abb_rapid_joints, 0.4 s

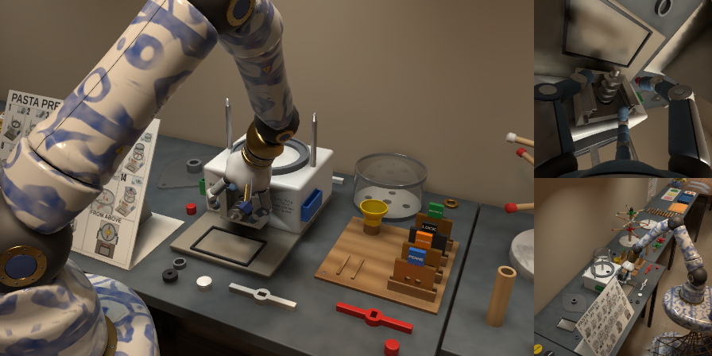R joints 50 42 29 109 26 31 -123, 531 -94 109, 31 43 -85, 21 84 50, 66, tips 0 -54 146, 29 17 147, -30 17 146. Torso joints 570. Base. Camera -327 -366 654, 85 20 -48, 22 -98 -2
MoveAbsJ [49.7,41.7,28.6,109.1,26.1,31.1,-123.2], vmax, fine, tool0;
g_MoveTo 65.6;
Set_thumb [0.0,-54.4,146.2];
Set_index [28.8,17.2,146.5];
Set_middle [-29.6,17.5,146.4];
Set_torso [570.3];
Set_base [0.0,0.0,0.0];

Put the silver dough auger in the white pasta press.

MoveAbsJ [52.1,38.0,29.9,114.7,26.2,29.3,-125.0], vmax, fine, tool0;
g_MoveTo 75.3;
Set_thumb [0.0,-50.8,146.2];
Set_index [36.6,21.7,146.4];
Set_middle [-37.7,21.9,146.1];
